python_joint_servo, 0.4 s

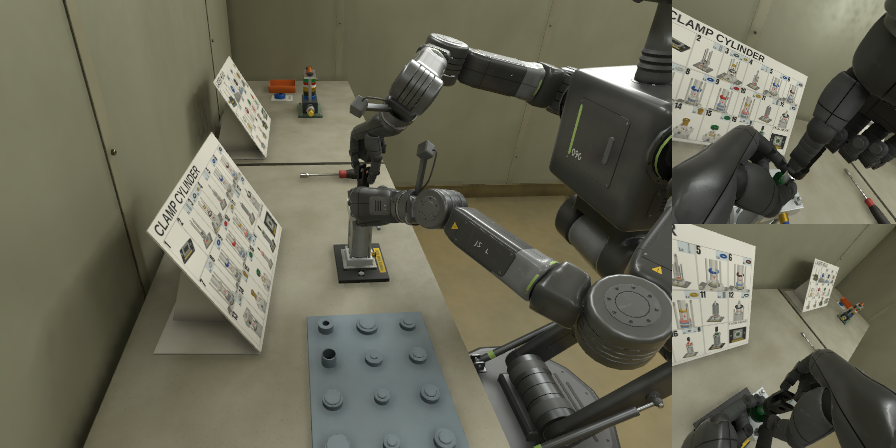R joints 106 4 -94 73 73 -113 127, 543 -33 230, 3 2 -100, 44 -90 -1, 20, tips 15 23 124, 15 71 126, 6 43 74, -10 40 66, -22 39 59. L joints 65 37 -70 102 49 -28 95, 544 -28 180, 0 -91 -42, -100 0 0, 2, tips 15 -34 124, 16 -58 125, 6 -45 63, -10 -43 56, -22 -42 51. Torso joints 272. Base. Camera 682 778 614, -9 -85 -53, -100 9 2
right.servo_j([1.853, 0.067, -1.641, 1.268, 1.279, -1.976, 2.213])
right.gripper.move(0.020)
right.move_thumb(0.015, 0.023, 0.124)
right.move_index(0.015, 0.071, 0.126)
right.move_middle(0.006, 0.043, 0.074)
right.move_ring(-0.010, 0.040, 0.066)
right.move_little(-0.022, 0.039, 0.059)
left.servo_j([1.140, 0.647, -1.224, 1.785, 0.855, -0.486, 1.665])
left.gripper.move(0.002)
left.move_thumb(0.015, -0.034, 0.124)
left.move_index(0.016, -0.058, 0.125)
left.move_middle(0.006, -0.045, 0.063)
left.move_ring(-0.010, -0.043, 0.056)
left.move_little(-0.022, -0.042, 0.051)
torso.move(0.272)
base.move(0.000, 0.000, 0.000)

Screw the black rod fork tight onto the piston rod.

right.servo_j([1.948, 0.251, -1.739, 1.569, 1.240, -1.617, 1.830])
right.move_thumb(0.015, 0.022, 0.124)
right.move_little(-0.021, 0.039, 0.059)
left.servo_j([1.147, 0.649, -1.228, 1.788, 0.853, -0.486, 1.672])
left.gripper.move(0.000)
left.move_thumb(0.021, -0.067, 0.108)
left.move_index(0.023, -0.024, 0.106)
torso.move(0.271)
